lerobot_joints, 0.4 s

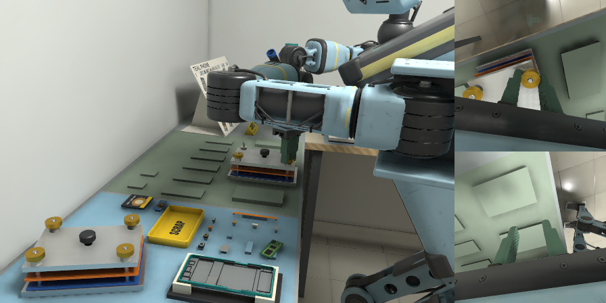R joints 129 71 -95 118 -87 91 128, 443 -355 885, 0 0 -100, -99 -14 0, 38. L joints 121 0 -93 105 -91 88 -94, 356 -79 844, 0 1 -100, 32 95 1, 27. Torso joints 341. Base. Camera 113 894 1221, 38 -86 -35, -91 -42 3
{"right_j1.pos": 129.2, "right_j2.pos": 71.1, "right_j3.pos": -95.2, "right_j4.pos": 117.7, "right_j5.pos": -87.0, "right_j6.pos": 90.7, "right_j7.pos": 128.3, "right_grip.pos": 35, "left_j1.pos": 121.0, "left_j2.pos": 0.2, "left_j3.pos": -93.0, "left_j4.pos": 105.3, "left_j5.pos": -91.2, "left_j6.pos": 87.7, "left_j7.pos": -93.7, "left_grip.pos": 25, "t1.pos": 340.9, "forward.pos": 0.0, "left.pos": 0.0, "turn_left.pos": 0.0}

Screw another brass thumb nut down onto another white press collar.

{"right_j1.pos": 129.2, "right_j2.pos": 71.1, "right_j3.pos": -95.2, "right_j4.pos": 117.6, "right_j5.pos": -87.0, "right_j6.pos": 90.7, "right_j7.pos": 128.2, "right_grip.pos": 35, "left_j1.pos": 120.8, "left_j2.pos": 0.1, "left_j3.pos": -93.0, "left_j4.pos": 105.1, "left_j5.pos": -91.3, "left_j6.pos": 87.5, "left_j7.pos": -145.3, "left_grip.pos": 17, "t1.pos": 340.9, "forward.pos": 0.0, "left.pos": -0.1, "turn_left.pos": 0.0}
